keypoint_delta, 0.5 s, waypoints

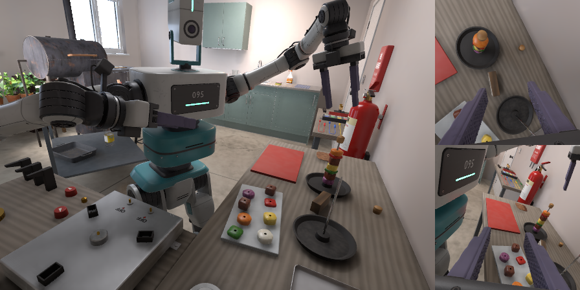R -79 173 541, 65 30 70, 76 -23 -61, 53. L 400 123 694, 31 95 -10, 65 -29 -70, 65. Base. Camera 490, 3 39 92, 100 -6 0

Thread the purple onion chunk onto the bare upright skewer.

R602554531504477505496526492 L551514568468507478550486524 B500500500
